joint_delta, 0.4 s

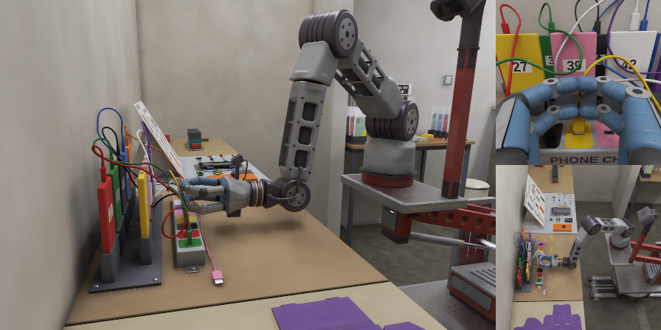R joints -29 54 113 -150 82 -97, 981 238 89, 100 0 6, 0 -100 1, 0, tips 18 -6 131, 18 5 131, -18 8 130, -18 -8 130. Torso joints 336. Base. Camera 1008 977 310, -23 -95 -21, -97 23 0

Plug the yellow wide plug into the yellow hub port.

R500516496500508505500t500510493i500485490m500489493r500511493 B500500500
